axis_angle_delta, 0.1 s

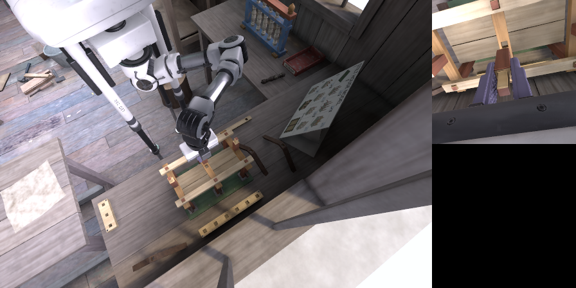R 644 -45 312, 0 0 -100, 17 99 0, 19. Base. Camera 895 -154 956, -36 25 -90, 66 75 -6

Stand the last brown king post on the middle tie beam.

position: 0.1 0.1 -2.9; rotation: 0.49 -0.86 -0.13 0.2; gripper: 0.0
base: 0.0 0.0 0.0
